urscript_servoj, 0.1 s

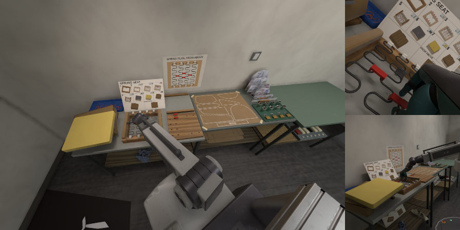R joints -8 76 41 -26 -47 46, 654 42 876, -1 0 -100, 91 -41 -1, 6, tips 15 29 122, 15 68 123, 7 32 74, -8 29 67, -18 31 60. Torso joints 706. Base. Camera 20 131 1683, 55 -34 -76, -52 -85 0
servoj([-0.1468, 1.3201, 0.041, -0.4609, -0.8214, 0.7984])
rq_move(239)
set_thumb([0.015, 0.029, 0.122])
set_index([0.015, 0.068, 0.123])
set_middle([0.007, 0.032, 0.074])
set_ring([-0.008, 0.029, 0.067])
set_little([-0.018, 0.031, 0.060])
set_torso([0.706])
set_base([0.000, 0.000, 0.0000])

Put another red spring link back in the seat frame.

servoj([-0.1470, 1.3221, 0.041, -0.4601, -0.8232, 0.7974])
rq_move(235)
set_middle([0.007, 0.035, 0.083])
set_ring([-0.009, 0.030, 0.074])
set_little([-0.017, 0.032, 0.065])
